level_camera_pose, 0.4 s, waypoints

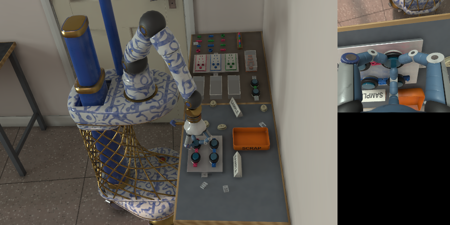R -15 1248 1178, 0 100 0, 66 0 75, 25, tips 0 -23 130, 17 9 130, -17 10 129. Base. Camera 2035, -7 67 74, 99 11 0
R496812544500600500566500575025t500500500i500500500m500500500 B500500500

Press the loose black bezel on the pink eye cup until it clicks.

R496812544499600501566500575027t500499500i501500500
